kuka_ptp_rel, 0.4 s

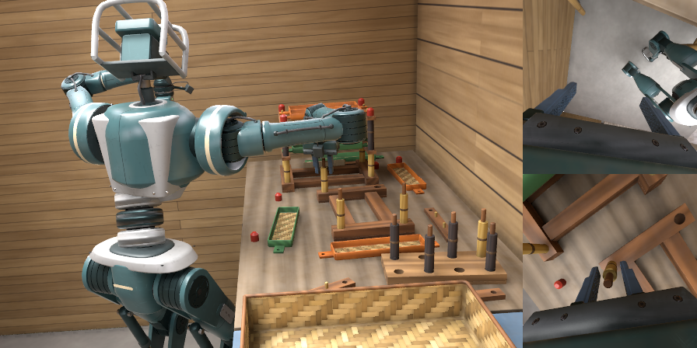R joints 95 63 -100 105 -99 71 -143, 504 -311 910, 29 3 -96, 10 -99 0, 36. L joints 117 51 -90 122 115 -98 13, 342 180 1064, 0 1 -100, -87 -50 0, 110. Torso joints 353. Base. Camera -1111 -916 1478, 84 44 -31, 44 -90 -8

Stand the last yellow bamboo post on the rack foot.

R: PTP_REL {A1 8.55, A2 2.50, A3 1.29, A4 0.87, A5 5.69, A6 7.91, A7 -0.55}
R: GRIP(45.7)
L: PTP_REL {A1 0.05, A2 -0.09, A3 0.03, A4 -0.06, A5 0.07, A6 -0.05, A7 0.04}
